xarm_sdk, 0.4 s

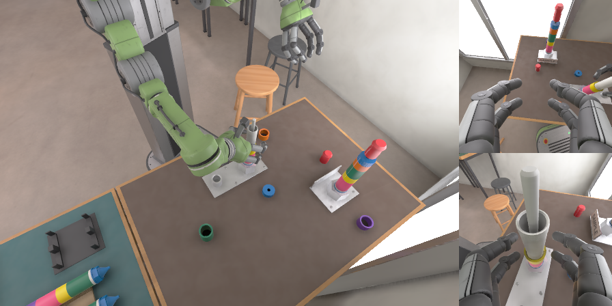R 465 -118 150, 4 77 -63, 100 -6 0, 54, tips 18 -35 146, 18 35 147, -18 35 147, -18 -35 147. L 468 155 309, 64 -18 -75, -28 -96 0, 44, tips 18 30 147, 18 -30 146, -18 -30 146, -18 30 147. Camera 670 -509 747, -33 45 -83, 80 60 1
right.set_servo_cartesian([465.0, -117.6, 150.0, 179.9, -50.9, 86.9])
right.set_gripper_position(366)
right.move_thumb(18.4, -35.3, 146.3)
right.move_index(18.4, 35.0, 146.6)
right.move_middle(-18.4, 34.8, 146.7)
right.move_ring(-18.4, -35.0, 146.6)
left.set_servo_cartesian([467.8, 155.3, 308.9, -179.7, -41.8, -16.4])
left.set_gripper_position(297)
left.move_thumb(18.2, 30.0, 146.6)
left.move_index(18.4, -30.1, 146.5)
left.move_middle(-18.4, -30.3, 146.2)
left.move_ring(-18.4, 29.9, 146.5)

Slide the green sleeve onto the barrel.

right.set_servo_cartesian([463.4, -166.8, 178.5, 180.0, -50.6, 84.7])
right.set_gripper_position(368)
right.move_thumb(18.4, -35.4, 146.3)
right.move_index(18.4, 35.3, 146.6)
right.move_middle(-18.4, 34.7, 146.7)
right.move_ring(-18.4, -35.1, 146.5)
left.set_servo_cartesian([467.5, 155.0, 309.2, -179.7, -41.9, -16.4])
left.set_gripper_position(301)
left.move_thumb(18.2, 30.2, 146.7)
left.move_index(18.4, -30.4, 146.5)
left.move_middle(-18.4, -30.6, 146.2)
left.move_ring(-18.4, 30.3, 146.6)
